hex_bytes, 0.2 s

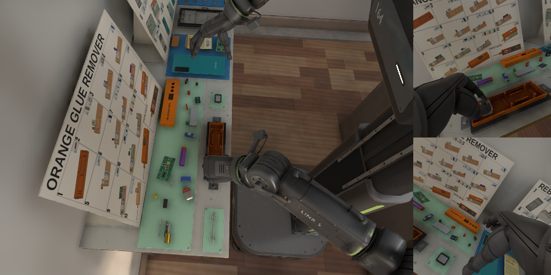R 25 543 524, -1 98 -21, -100 0 7, 81, tips 13 -10 103, 18 89 104, 3 90 105, -11 90 102, -24 88 86. L 35 647 256, -1 91 42, 100 1 2, 2, tips 13 -29 104, 14 -49 105, 5 -38 53, -9 -36 47, -19 -35 43. Base. Camera 687, 2 89 45, 100 -2 0

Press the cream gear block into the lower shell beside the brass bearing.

8017FC7FE8008008000008008008008008008008008008008008008008008008007FA804811800800800FFF800800800800800800800800800800800800800800800800800800
